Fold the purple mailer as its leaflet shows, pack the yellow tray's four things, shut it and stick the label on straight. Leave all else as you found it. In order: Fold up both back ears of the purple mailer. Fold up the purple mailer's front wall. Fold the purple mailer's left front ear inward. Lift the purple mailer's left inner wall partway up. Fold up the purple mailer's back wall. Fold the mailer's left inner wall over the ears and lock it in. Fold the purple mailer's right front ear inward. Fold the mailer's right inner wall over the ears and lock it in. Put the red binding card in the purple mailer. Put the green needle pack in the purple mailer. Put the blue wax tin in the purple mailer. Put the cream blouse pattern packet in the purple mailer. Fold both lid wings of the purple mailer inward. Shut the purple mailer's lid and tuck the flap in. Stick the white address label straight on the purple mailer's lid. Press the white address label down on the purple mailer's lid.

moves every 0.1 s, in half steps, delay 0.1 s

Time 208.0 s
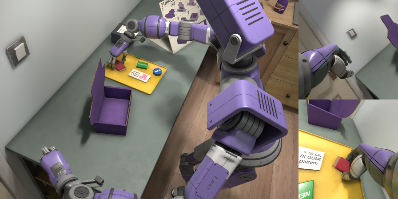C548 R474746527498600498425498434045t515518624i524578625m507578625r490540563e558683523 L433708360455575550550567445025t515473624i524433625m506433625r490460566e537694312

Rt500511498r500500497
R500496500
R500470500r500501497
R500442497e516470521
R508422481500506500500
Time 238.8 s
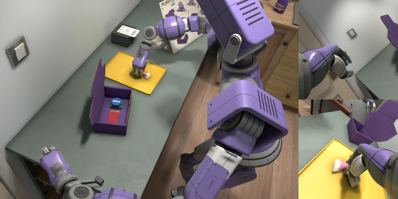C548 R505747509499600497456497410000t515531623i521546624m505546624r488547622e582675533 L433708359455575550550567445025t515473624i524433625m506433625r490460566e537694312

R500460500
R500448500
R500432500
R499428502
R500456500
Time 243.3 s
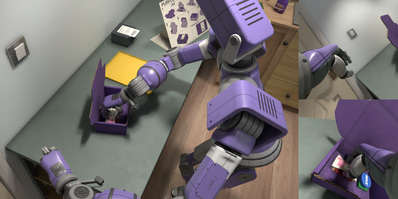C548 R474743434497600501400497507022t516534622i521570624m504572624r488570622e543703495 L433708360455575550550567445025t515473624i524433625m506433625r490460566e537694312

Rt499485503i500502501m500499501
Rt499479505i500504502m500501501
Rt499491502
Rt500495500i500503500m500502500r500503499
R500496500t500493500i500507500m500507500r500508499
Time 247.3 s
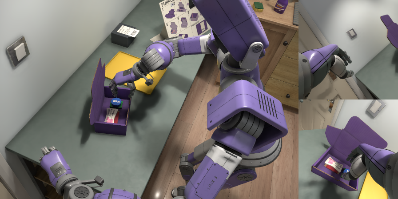C548 R486713441497600501400497507047t515516625i521577626m504578625r488578621e541694503 L433708360455575550550567445025t515473624i524433625m506433625r490460566e537694312

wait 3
Lt500504501i500495501m500498500r500500501
Lt500514502i499484502m500489502r500502512
Lt500527502i498470501m499480503r499492536
Lt500531499i497469498m498468501r498458553
Lt500525496i498481497r498440542
Li499490497m499481497r499445518
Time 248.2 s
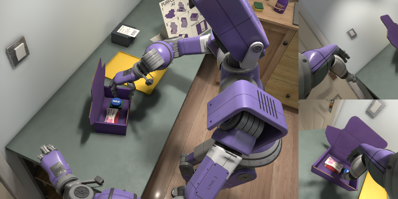C548 R486713441497600501400497507047t515516625i521577626m504578625r488578621e541694503 L433708360455575550550567445084t515503626i522400626m505406628r488438615e537694312

Lr500474501
Lr500487498
Lt500501500
hold
hold
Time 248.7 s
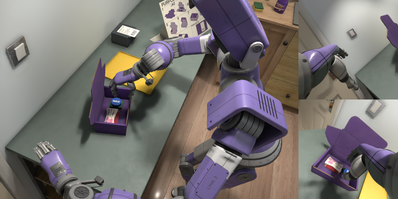C548 R486713441497600501400497507047t515516625i521577626m504578625r488578621e541694503 L433708360455575550550567445096t515512623i521394624m504394625r488394622e537694312

hold
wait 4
R506486540490500500500t500506500i500494500m500495500r500496500 L511490521501492488500t500490501i500508501m500505500r500504500
R512472582482500501500t500512500i500489500m500490500r500491500 L522482543503484476500t500485501i500514501m500510500r500510500
R513466603478500501500t500513500i500487500m500488500r500489500 L529476557503482472500t500484501i500515501m500512500r500511500
R507468600476498501500t500505500i500493500m500493500r500489500 L529478555505482472500t500486500i500512500m500512500r500511500
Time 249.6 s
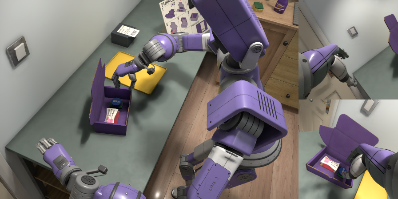C548 R488708454497599490400498507027t515526625i521567626m504569625r488570621e552691515 L437706367462580547563559450078t515498624i521408625m505403625r488402622e538688306

R493464598476498501500t500504500i500495500m500495500r500496500 L528478551507482470500t500486500i500512500m499512500r500511500
R479462593476500501500t500504499i500496499m500499500r500497500 L529478551507482470500t500486500i500511500m499512500r500511500
R460460586474500501500t501512497i500492498m500497499 L529478553504480468500t500487500i500512500m500512500r500511500
R444464575474500501500t500501500i500499500m500499500 L527480553505480470500t500490500i500512500m500512500r500512500
R425466562476500501500t500505498i500497499m500497499 L524478551505480470500t500491500i500512500m500512500r500512500
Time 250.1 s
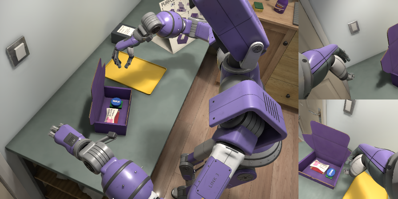C548 R482699476496595469400498507012t516535623i521559625m504564625r488564621e567682527 L444701379476586545583542464043t515480624i521424626m504420625r488418622e535681304

R418474542480500501500t499496501i500504500m500499500 L524478549505480470500t500492500i500511500m500512500r500512500
R423500516482500501500i500503500 L526480549505480470500t500493500i500506500m500512500r500513500
R438526495486500501500 L526482551505480470500t500498500i500504500m500505500r500506500
R463526490492500500500i500501501 L527482555505480470500t500497500m500504500r500505500
R488512495 L527488557503482472500t501495499i500505499
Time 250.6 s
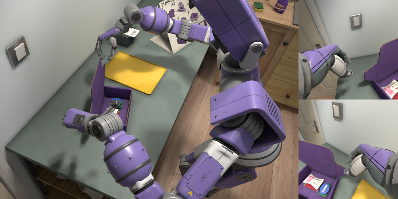C548 R462698481497588453400499506016t515532624i521563625m504562625r488564621e556684522 L453695394493589546597516484020t515471624i521437626m504435625r488435622e525684314

L525510565503484474500t500499500i500501500
L519530565503488480500t500500501i500499500
L510526544501494488500t500501500
L505510516500498496500e492500508
Re502494504
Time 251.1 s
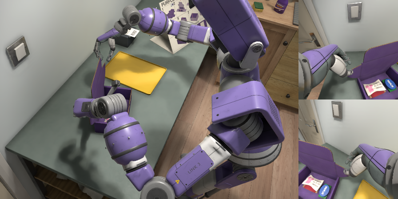C548 R462699481496588453400499507016t515532624i521562626m504562625r488564621e556684522 L457699407502588547600501493017t515469624i521437625m504437625r488437622e518687324

hold
hold
hold
hold
R500520498 L500520500
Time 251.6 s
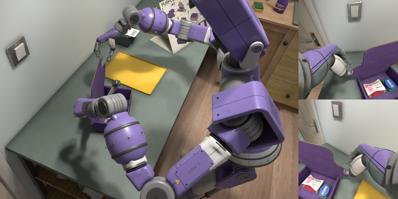C548 R462699481496588453400499507016t515532624i521562626m504562625r488564621e556683522 L457699407502588547600501493017t515469624i521437625m504437625r488437622e519687324

R500540500 L500540500
R500550500 L500550500
R498544500 L500546498
R500530500 L500528500
L500510500
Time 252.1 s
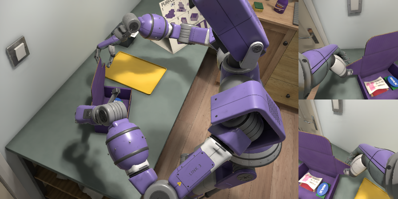C548 R462709481496588453400499506016t515532624i521562626m504562625r488564621e558687521 L457709407502588547600501493017t515469624i521437625m504437625r488437622e522691323

R500500500
Rt500502501i500496500m500498501r500498500 Lt500499501i500503500m500503500r500504500
Rt500504501i500494500m500496501r500496500 Lt500496501i500505500m500505500r500506500
Rt500505500i500494500m500495500r500496500 Lt500496500i500505500m500505500r500506500
Rt500507500i500494500m500494500r500496500 Lt500494500i500506500m500505500r500506499
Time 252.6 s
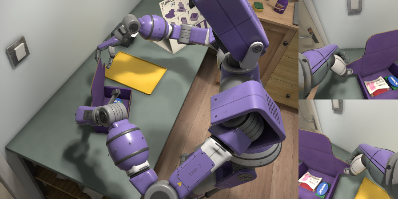C548 R462709481496588453400499507009t515535625i521558626m504559626r488560621e558687521 L457709407502588547600501493010t515466625i521441626m504441626r488442622e522691323

Rt500506500i500494500m500494500r500496500 Lt500494500i500506500m500505500r500506499
Rt500505500i500494500m500494500r500496500 Lt500495500i500506500m500506500r500506500
Rt501506498i500495498m500498499r500494500 Lt500494500i500505500m500505500
Rt502518492i499489495m500496497r500492500 Lt500493497i499504498m500502498r500504500
Rt504530485i498485492m501493495 Lt502481492i499510495m501504497
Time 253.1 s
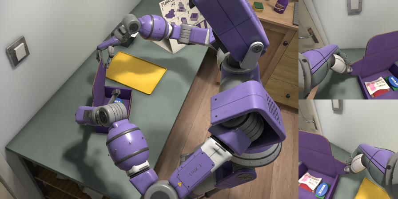C548 R462709481496588453400499507000t515538625i521552626m504553626r488554621e558687521 L457709407502588547600501493000t515462625i522447626m504447626r488449622e522691323

Rt505533483i498484491 Lt504470485i498516492m501507495
Rt505533483i499481490m501491496r500497500 Lt504469484i498518491m501509495
Rt505531485 Li499519491m500510495r500501500
R502500500500502500500 L502500500500498500500t504471485i500520491
R508500500500514500500 L508500500500486500500
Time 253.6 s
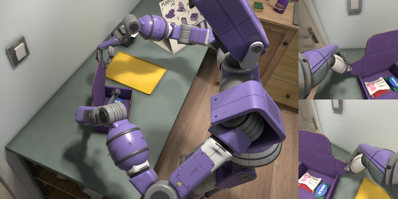C548 R462709481496588453400499507000t515542624i522553626m505554625r488547622e558687521 L457709407502588547600501494000t515458624i521447626m504446625r488452622e522691323

R514500499500528500500 L514500501500472500500
R516500497500534500500 L516500501500466500500
R516500495498534500500 L516500501500466500500
R516500495498534500500 L516500503500466500500
R518500495500534500500 L516500503502466500500
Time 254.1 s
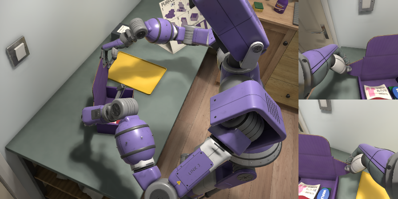C548 R466709480482588456407499535000t514542624i521553626m505555626r488547622e564690522 L461709407488588545597501523000t514458624i519447625m503445626r488452622e523696328

R516500493500532500500m500488494 L516500505502468500500
R514500491498532498500 L514500507500468498500e490512535
R512500489498532498500 L512500509500468498500t506472486i500518491m502513494e486510539
R509500488498530498500 L513500511500468498500
R511502487498530498500 L515500511500470498500
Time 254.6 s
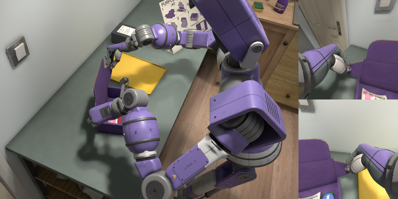C548 R469709479471588463420499559000t513542624i521552626m503556626r488547622e564693520 L464709408477588541588501548000t513458623i521448625m504444626r488452622e521699334

R513502485498530500500 L515500513500470500500
R519504479500528504500 L521504517502474504500t507472486i498517492m500515492
R523506477498522508500 L525504519502478508500
R523508477498518508500e503518486 L527506519502480508500
R519508479498516506500 L522502531505488512500i501519491e537552564
